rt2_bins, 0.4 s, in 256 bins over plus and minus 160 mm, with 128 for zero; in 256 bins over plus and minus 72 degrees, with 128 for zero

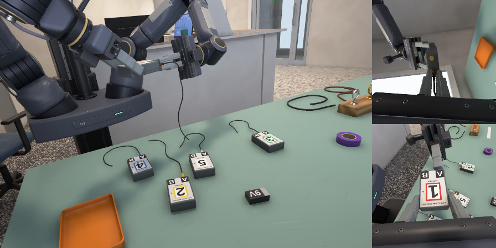R 504 2 279, -16 73 -66, 98 21 0, 54. L 501 92 273, 21 -98 0, 20 5 -98, 7. Camera 1022 -207 362, -76 52 -40, 59 80 -9

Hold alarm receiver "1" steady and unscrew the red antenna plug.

0 128 128 128 128 128 128 151 128 128 128 102 217 116 255
